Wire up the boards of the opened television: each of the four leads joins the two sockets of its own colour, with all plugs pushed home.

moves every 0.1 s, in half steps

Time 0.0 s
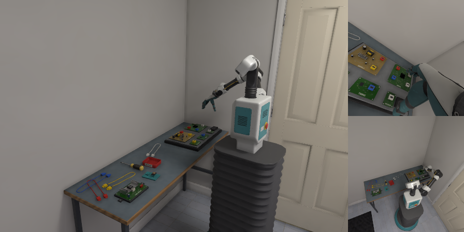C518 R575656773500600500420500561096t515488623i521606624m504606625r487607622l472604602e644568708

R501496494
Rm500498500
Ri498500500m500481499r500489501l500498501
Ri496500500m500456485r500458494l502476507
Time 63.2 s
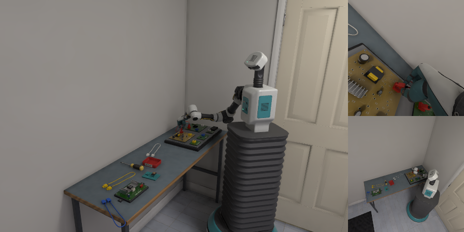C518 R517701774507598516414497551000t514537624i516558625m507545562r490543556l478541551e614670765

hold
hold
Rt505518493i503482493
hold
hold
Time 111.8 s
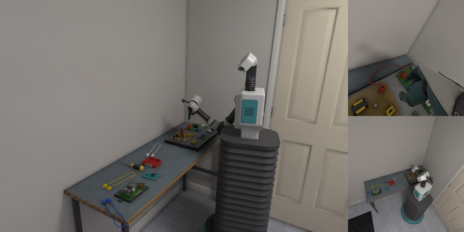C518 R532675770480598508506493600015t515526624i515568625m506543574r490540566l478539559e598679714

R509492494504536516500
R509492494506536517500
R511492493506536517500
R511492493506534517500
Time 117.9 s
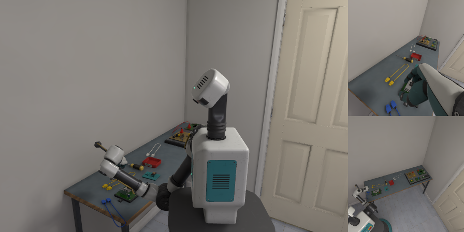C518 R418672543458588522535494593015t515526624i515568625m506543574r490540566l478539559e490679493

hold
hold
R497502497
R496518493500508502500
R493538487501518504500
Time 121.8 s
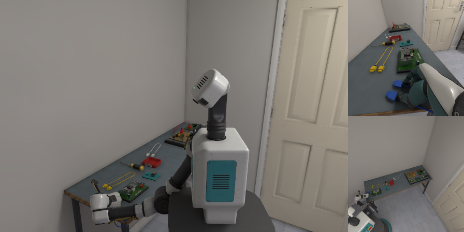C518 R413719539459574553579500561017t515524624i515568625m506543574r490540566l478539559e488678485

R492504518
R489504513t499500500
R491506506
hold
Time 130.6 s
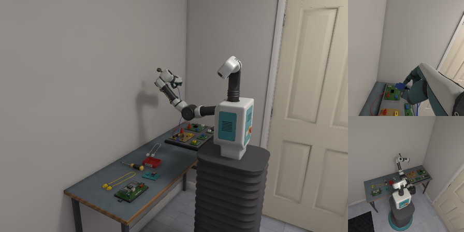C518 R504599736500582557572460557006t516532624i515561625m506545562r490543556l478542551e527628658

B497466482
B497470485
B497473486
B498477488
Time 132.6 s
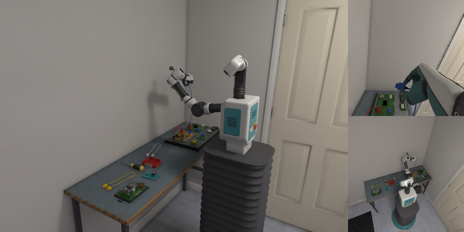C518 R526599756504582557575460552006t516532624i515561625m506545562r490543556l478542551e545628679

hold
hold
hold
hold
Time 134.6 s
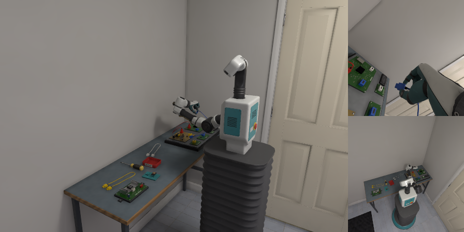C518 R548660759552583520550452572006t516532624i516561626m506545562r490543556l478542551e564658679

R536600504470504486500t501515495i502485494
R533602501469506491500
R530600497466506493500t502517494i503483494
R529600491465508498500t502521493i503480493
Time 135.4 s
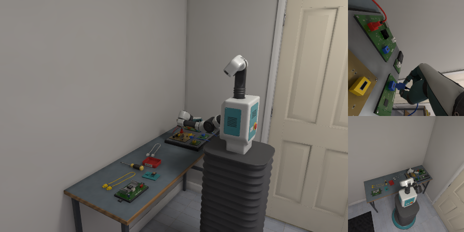C518 R558697757557581485553477582006t517532624i515561625m506545562r490543556l478542551e568659681

Rt502525490i504475489
Rt501517495i503483494m500501499r500501499
Rt501514496i501485495m500501500r500500499
Ri499484494
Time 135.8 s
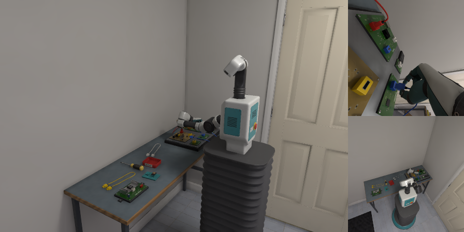C518 R558697757557581486553477582007t516532624i517561626m506545562r490544555l478542551e568659681

Rt503515495
hold
R503492495
R505490495
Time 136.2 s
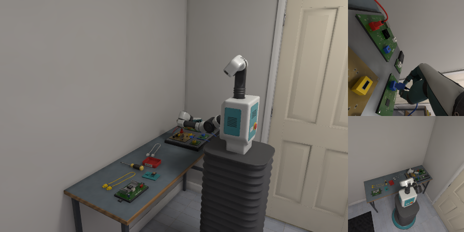C518 R558697757557581486553477582007t517531624i516561625m506546562r490543555l478542551e568659681

R505490495
R503492497
hold
hold
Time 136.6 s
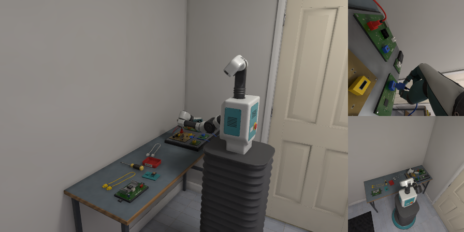C518 R558696757557581486553477582007t517531624i516561625m506546562r490543555l478542551e569660681

hold
hold
R508502500490498502500t500515495i502485495r500500501
R517508504482494504500
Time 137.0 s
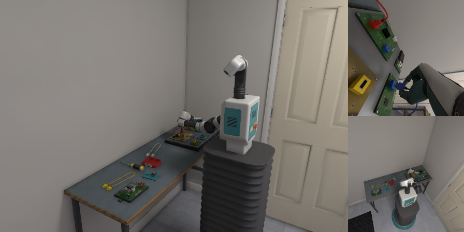C518 R559697757556581483552481583007t517532624i515561625m506546562r490543556l478542551e569659681

R522510507482494504500
R522512505488494503500
R519508502t500514496i502486495
R518506498
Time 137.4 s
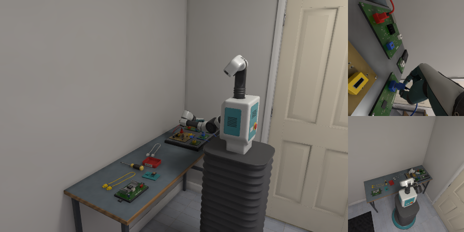C518 R563700758556580479550488586007t517532624i515561625m506546562r490543556l478542551e573660683

R511504493
R506502490
R499500488
R497500488498500500500
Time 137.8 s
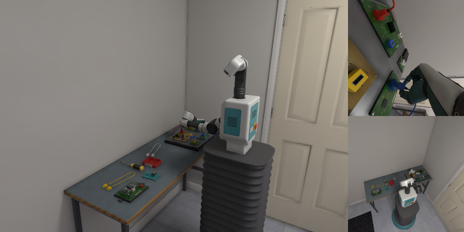C518 R564701757555581479550488586007t517532624i515561625m506546562r490543556l478542551e574662682

R495500495489500496500
R495500503482502494500t500515496i502485495
R495500507477502491500t500517494i503481493
R497502507478500493500t501520493i504478492
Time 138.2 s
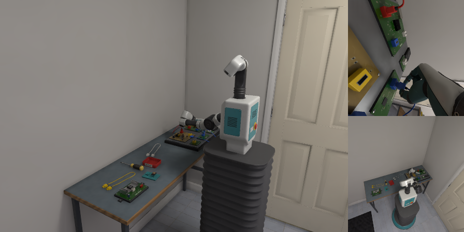C518 R563701758558576470550495586007t517532624i515562625m506546562r490543556l478542551e569655685

R499502504487500495500t501523491i504476490
R500500502496500501500t502525490i505473488
R502498498507502511500t503528488i506471486
R503496495515502519500
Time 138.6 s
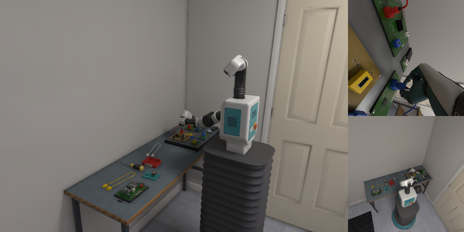C518 R563701759556576467551499586006t516533624i515561625m506546562r490543556l478542551e567651688

R505496495520504526500
R503496495523504528500i506471487
R503498497523504530500
R503498497523502530500
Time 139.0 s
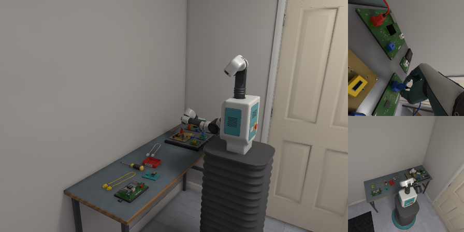C518 R563701759540589479554496584006t514533624i515562625m506546562r490543556l478542551e577662684

R503498495523500530500
R503498495521500530500
R505500495522498532500
R505500495520498532500
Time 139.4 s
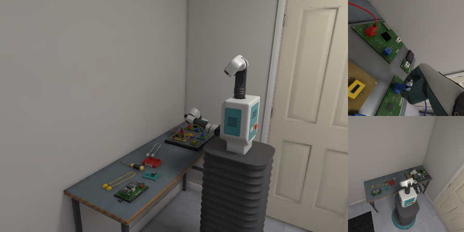C518 R563701759521598493554495584006t514533624i515562625m506546562r490543556l478542551e588670681

R503500495516498523500
hold
Rt507527489
R498500498500500502500
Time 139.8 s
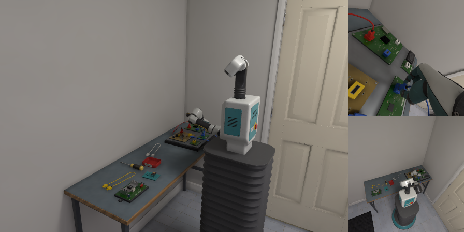C518 R563701758514599497554495584006t514533624i515562625m506546562r490543556l478542551e594673679

hold
hold
hold
R496506501496500491500t507532485i507467483
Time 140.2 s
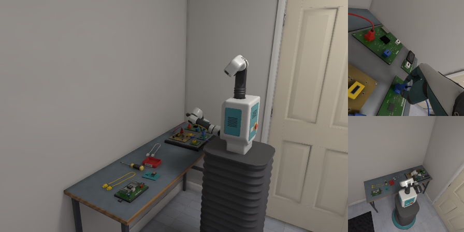C518 R563701758513599497554495584006t514533624i515562625m506546562r490543556l478542551e595673679

R492508502490500484500t508535483i508464481
R492512502491500488500t508535482i508464480
R494516499i508463480
R497532497
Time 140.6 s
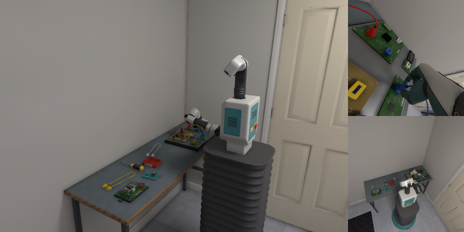C518 R562703759521597492554495584005t516534624i515562625m506546562r490543556l478542551e589671681

R499546494
R501538494t505536482i508462480
R501536494
hold
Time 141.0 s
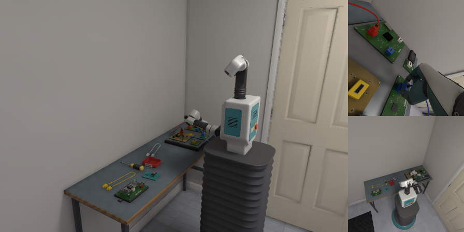C518 R562705759520598494554494584005t514534623i515562625m506546562r490543556l478542551e589671680

hold
hold
R501512496498500498500t505533484i507464481m500499501
R501498496500500500500t503519493i504477491m500500503r500498502l500500502
R502494498t502499500i501499498m500499505r500499504l501499503
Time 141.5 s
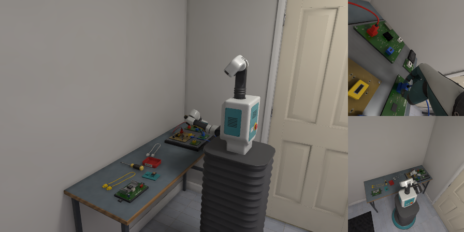C518 R562704759521598493554494584005t514534623i516562625m506545562r490543556l478542551e589671680

R501492496t501488501i500509500m500499511r500499506l501498507
R501474496t501488501i499511500m500499510r500499505l500498504
R501454496t501489501i499511501m500500509
R502436498t500496500i499504500r500500502l500500502
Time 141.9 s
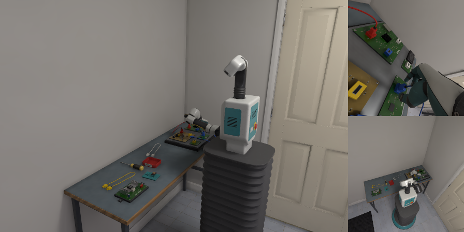C518 R562700759520598493554494584021t515522624i515572625m507544574r490541563l478539557e590671680

R502430498i501500500m500500501r500500502
R500434498t500501500i500498500r500500502
R500444498r500500502l501500501
R502466498r500499502
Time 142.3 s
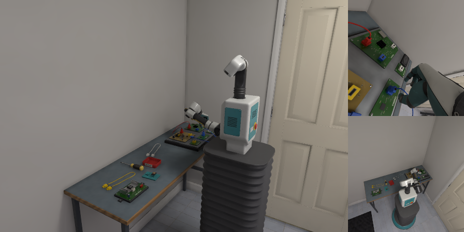C518 R562688759520598493554494584022t515521624i515572625m507544575r490541565l478540559e588668683

R502484498l500500501
hold
hold
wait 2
R501498496
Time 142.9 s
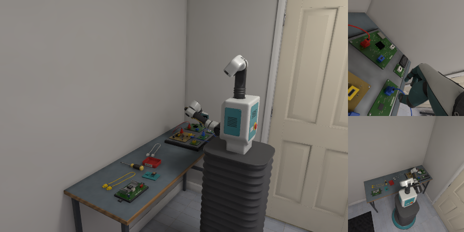C518 R562687759520598493554494584022t515521624i515572625m507544575r490540566l478539559e588668684

hold
hold
hold
R494488493509498504500t500503500i500496500m500500499r500500499
R489478488521496510500t500507499i501492499m500500497r500501498l501500499
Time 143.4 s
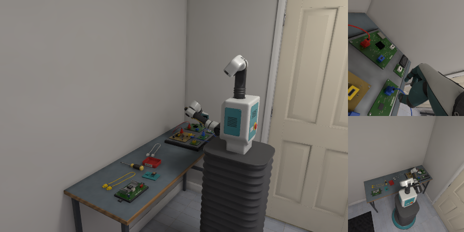C518 R562686759520598495554493584021t515522624i515571626m507544575r490540566l478539559e589669683

R485468479528494516500t500501500i500499500m499500500r500501500l501500500
R484462473531494520500i500502500r500500501
R481464470532494523500
R478472468531494526500
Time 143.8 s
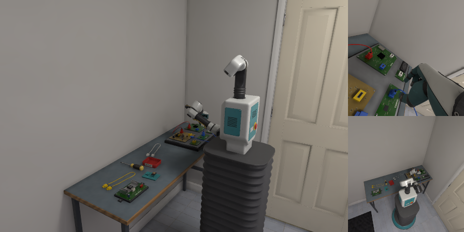C518 R558680755507598516552483584018t515524624i515570625m506544574r490540566l479539559e593674677

R476484467528494531500
R474498467524492532500
R474516467522492534500
R478530468520492534500
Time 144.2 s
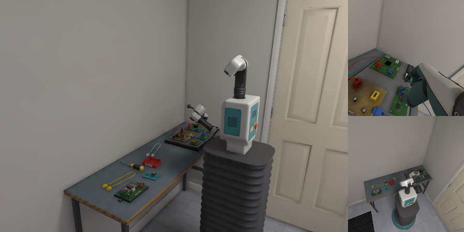C518 R552679750484593533552479583019t515523624i515570625m506544574r490540566l479539559e599681668

R483544469518490535500
R486550473518488535500
R489558478516488535500
R492560481514488536500
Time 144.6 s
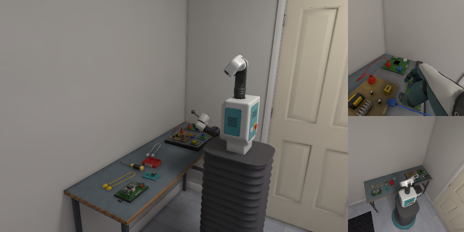C518 R548689745460581542551482584019t515523624i515570625m506544574r490540566l479539559e612686656

R495558487509488531500
R498550490505490523500
R499528496503494512500
R500510498
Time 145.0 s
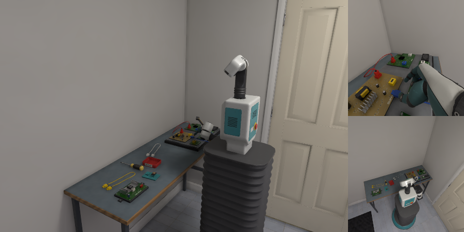C518 R547699743445572542548486587019t515523624i515570625m506544574r490540566l479539559e622686651

hold
hold
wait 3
R498496500
hold
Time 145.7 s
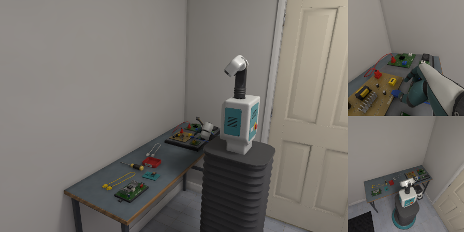C518 R547699743444571542548486587019t515523624i515570625m506544574r490540566l479539559e622686651

hold
hold
R484512500500498498500
R472528502499498494500
R470540505
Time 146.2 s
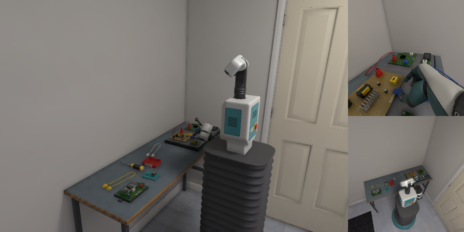C518 R544702744445573541547485587019t515523624i515570625m506544574r490540566l479539559e619687651

R479540505499500496500
R491532504
R498520502
R502508500
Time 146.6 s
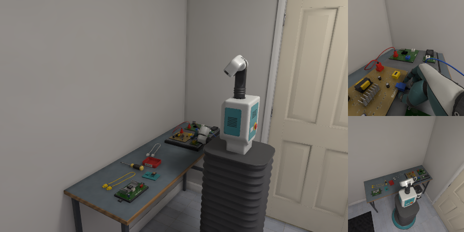C518 R541709745446574541546485587019t515523624i515570625m506544574r490540566l479539559e616687650

hold
hold
Rt499505500i500495500
hold
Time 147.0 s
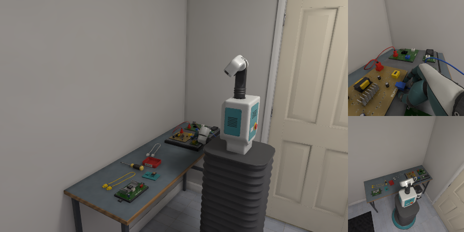C518 R541710745446574541546485587018t516524624i515570625m506544574r490540566l479539559e616687650

Ri500495500
Rt499504500i500495500
Rt499504500i500495500
Rt499504500i500495500
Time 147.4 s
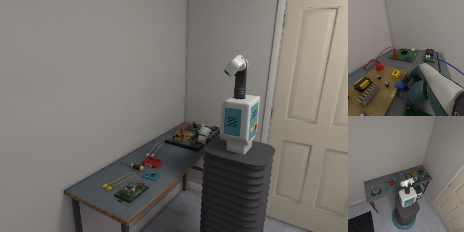C518 R542710745446574541546485587009t516530624i516563626m506544574r490540566l479539559e616687650

Rt499500500i500498500
Rt500507498i501491497m500500499r500500499l500500499
Rt501515495i502484494m501500497r500500497l500500497
Rt502518494i503482493
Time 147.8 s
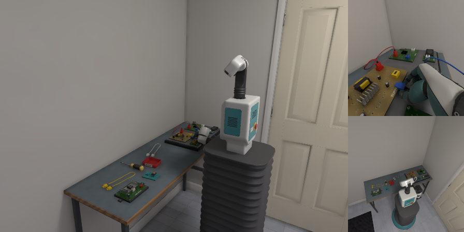C518 R542710745446574541546485587007t515530624i516561625m506544573r490540565l479540558e616687650

Rt501512497i502490497m500500497r500500497
Rt500509498i501493498m500500497r500500497l500500498
Rm500500497l501500498
Rm500500497r500500497l501501498
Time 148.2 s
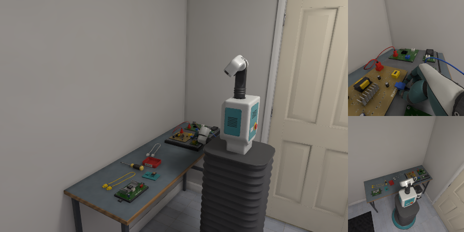C518 R542710745446574541546485587007t515531624i516561625m506544570r490540562l479540556e616687650

Rt501509497m500500497r500500497l500501498
R500494498500498500500t501511497i501490497m500500497l500500498
R500476500499494496500t501514495i502487495m500500497r500501497l500500498
R498456500498490492500i502486495m500500497l500501498
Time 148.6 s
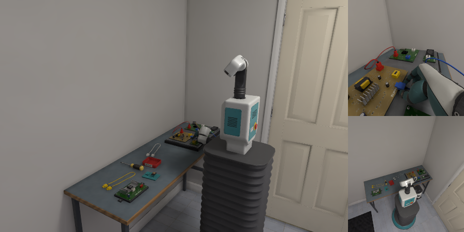C518 R542709745446574540545485588007t515531624i515561625m507544566r491540558l479540553e616687651

R498446502499482486500t502516495i503485495m500500497
R498450502498474480500m500501498r499501499
R499454504497470476500l500501499
R497454503497470476500r499501499
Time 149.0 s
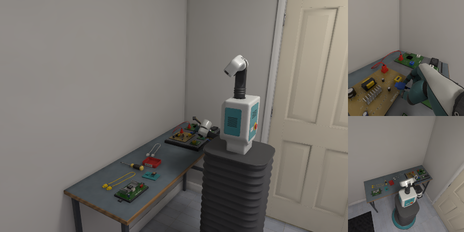C518 R542699745450581530528482594007t515531624i517561625m507545563r490541557l478542551e619685657

R497454503499468476500
R495454503499468476500
R495456505499468476500
R497458505497468478500
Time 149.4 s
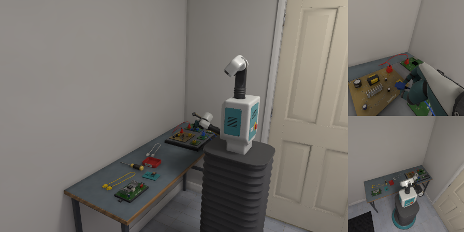C518 R541691746460589519503481598007t515532624i517561625m507545563r490542556l478542551e620682667

R497458505499468478500
R497458503499468478500
R496458501499466478500
R496458501499466478500
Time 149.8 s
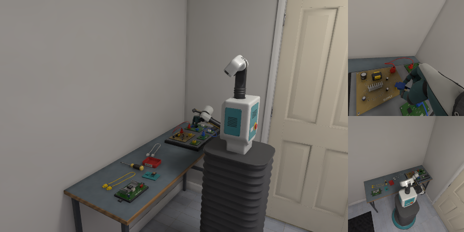C518 R541684747471595510478483596007t515532624i517561625m507545563r490542556l478542551e622676677

R497458503499466480500
R497458503500466482500
R498458502500466482500
R498458502500466482500
